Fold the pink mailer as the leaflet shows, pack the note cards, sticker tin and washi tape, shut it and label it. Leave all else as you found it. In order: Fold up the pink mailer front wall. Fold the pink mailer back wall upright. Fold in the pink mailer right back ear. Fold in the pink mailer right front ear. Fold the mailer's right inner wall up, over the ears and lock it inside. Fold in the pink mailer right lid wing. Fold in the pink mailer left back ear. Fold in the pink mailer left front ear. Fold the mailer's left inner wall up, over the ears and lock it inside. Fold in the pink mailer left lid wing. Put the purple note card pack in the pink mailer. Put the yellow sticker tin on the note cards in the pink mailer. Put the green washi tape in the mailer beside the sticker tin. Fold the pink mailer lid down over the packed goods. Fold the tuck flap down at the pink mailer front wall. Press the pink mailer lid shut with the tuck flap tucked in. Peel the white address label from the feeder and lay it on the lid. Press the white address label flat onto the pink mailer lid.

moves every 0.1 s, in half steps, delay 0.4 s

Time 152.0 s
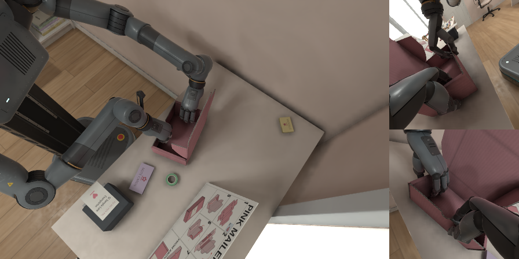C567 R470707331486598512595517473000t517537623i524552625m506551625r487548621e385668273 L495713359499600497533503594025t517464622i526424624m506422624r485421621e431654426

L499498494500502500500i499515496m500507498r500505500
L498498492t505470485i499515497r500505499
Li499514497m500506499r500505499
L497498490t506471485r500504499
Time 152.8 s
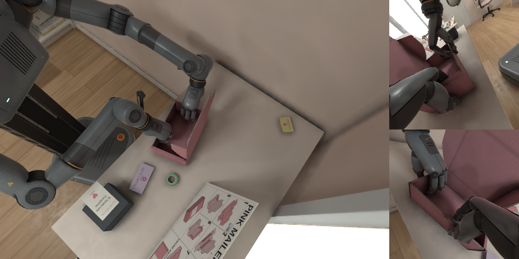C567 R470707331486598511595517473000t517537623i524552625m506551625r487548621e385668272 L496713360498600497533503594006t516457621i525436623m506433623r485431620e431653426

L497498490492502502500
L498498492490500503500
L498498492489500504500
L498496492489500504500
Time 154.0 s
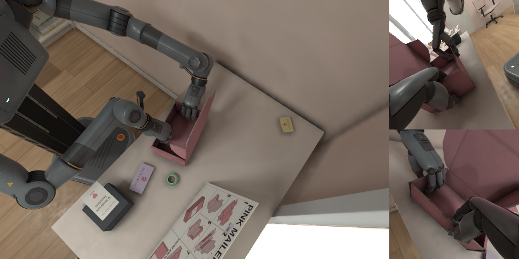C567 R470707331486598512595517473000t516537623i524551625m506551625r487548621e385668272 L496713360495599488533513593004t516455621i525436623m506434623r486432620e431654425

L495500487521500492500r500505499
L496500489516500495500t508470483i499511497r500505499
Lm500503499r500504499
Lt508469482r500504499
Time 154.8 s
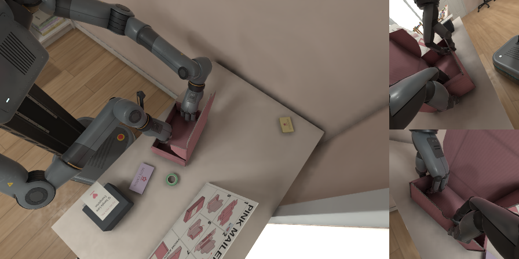C567 R470707331485598511595517473000t516537623i524552625m506551625r487548621e385668273 L496713360503599510533490594004t516457622i525437623m506435623r486434620e432652425

Lt500501500i500499500m500499500r500499500
Lt500500499i500497500m500498500r500498500
Lt501500499i500496500m500496500r500497500
Lt501500499i500495500m500496500r500496500
Lt501510500i501489502m500492501r499494500
L500502500t501516500i501486502m500490502r500496500
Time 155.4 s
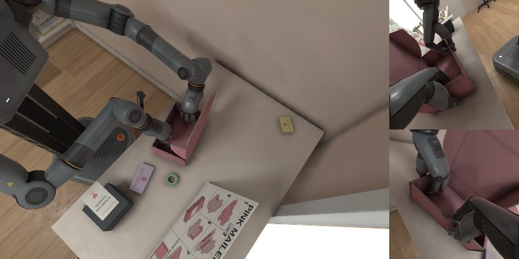C567 R470707331486598512595517473000t517537623i524552625m506551625r487548621e385668273 L495713359503599510533490594009t515462623i525438623m506434623r486433620e432652424

Li501485502m500490502r500499500
Lt500507501i501486502m500492502r500502500
Lt500501500i501488501r500503500
Rm500499500 Lt500499500
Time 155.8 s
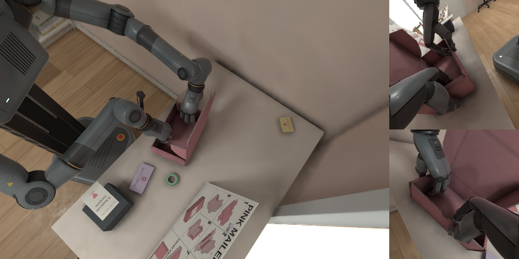C567 R469707331486598512595517473000t517537623i524552625m506551625r487548621e385668273 L495712359503599510533490594025t516470623i526431623m506427623r485427621e432652425

Lt500499500i501491501
Li501493501
Li501494501
L500510500i500495500m500499500
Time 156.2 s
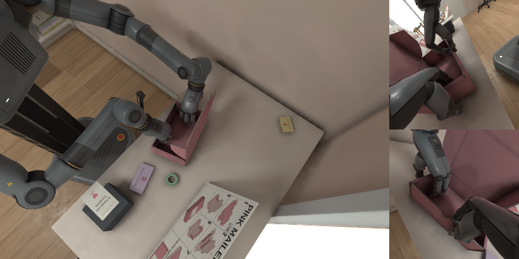C567 R469707331486598511595517473000t517537623i524552625m506551625r487548621e385668273 L495712359503600509533490594039t517477623i526421624m506422625r485430620e432652425

Li500496500
Lm500501500
Li500497500
Lm500501500
Li500498500m500501500
Li500498501m500501500
Lm500502500
Li500498501
Li500498500m500502500
Li500499500m500503500
Lm500504500
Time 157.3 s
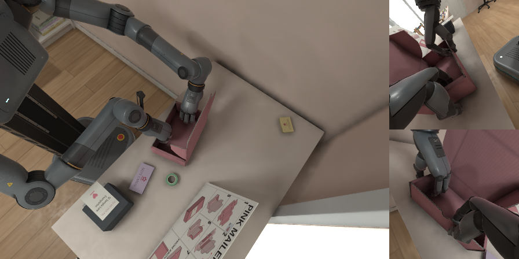C567 R469707331486598512595517473000t517537623i524552625m506551625r487548621e385668273 L495712359503600509533491594038t517477623i526422625m506423625r485430620e432652425

Lm500504500
Li500499500m500504500
Lm500503500
hold
L502496503t500508500i501491500m500493500r499492500e504492507
L504470502503502498500i501490500
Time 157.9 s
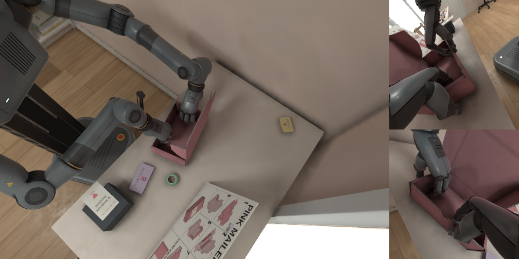C567 R469707331486598512595517473000t517537623i524552625m506551625r487548621e385668273 L495712359503600509533491594035t517477624i526422625m506427625r485430620e432652425

L506442499503502498500i501494500
L506432499503502498500i500502500
R498508501 L505436501504502500500i500505500
L509444507504502500500i499506500
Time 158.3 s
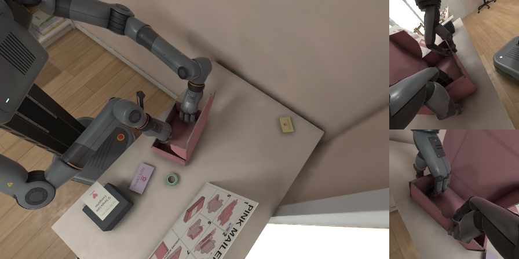C567 R470707331486598512595517473000t517537623i524552625m506551625r487548621e385668273 L495711359503599510533490594042t517480624i527417625m506426625r485426621e433651426

L515458514504502500500i500505500
L520480523506504499500i500504500
L518494522
hold
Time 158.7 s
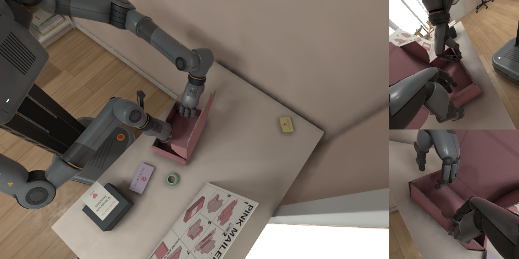C567 R470707331486598512595517473000t517537623i524552625m506551625r487548621e385668273 L496697359504599513535486593048t517484623i527417625m506422625r485422621e435646428

L504500502502500499500
hold
hold
L501506502
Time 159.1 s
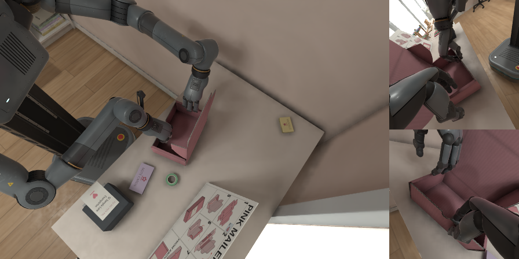C567 R470707331486598512595517473000t517537623i524552625m506551625r487548621e385668273 L500692364505599516536483592046t517485623i526422625m506422625r485422621e437644427

L502518503
L502524503
L502520503
L501518502
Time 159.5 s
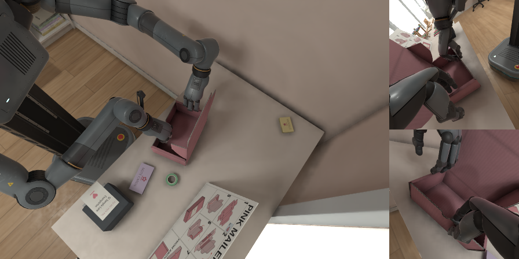C567 R470707331486598512595517473000t517537623i524552625m506551625r487548621e385668273 L500692364506598516536483592046t517485623i526422625m506422625r485422621e437643427

Lm500498501
hold
L501516506m500496502
Li500498500
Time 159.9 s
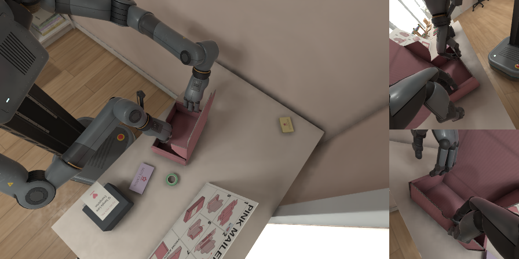C567 R470707331486598512595517473000t517538623i524552625m506551625r487548621e385668273 L500695364506599516536483592045t517485623i526423625m506424624r485422621e437644427

Lm500495502
hold
Lm500494503
hold
L503498501501500502500m500494503
L502490503503500501500i500498501m500493503
L501490502i500499500
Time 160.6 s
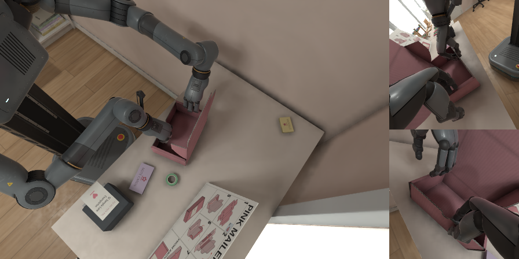C567 R470707331486598512595517473000t517538623i524552625m506551625r487548621e385668273 L500695364506599515536484592045t517485624i526423624m506424623r485422621e436645427

Li500501500m500498501
L501498502m500503499
Lm500504498
hold
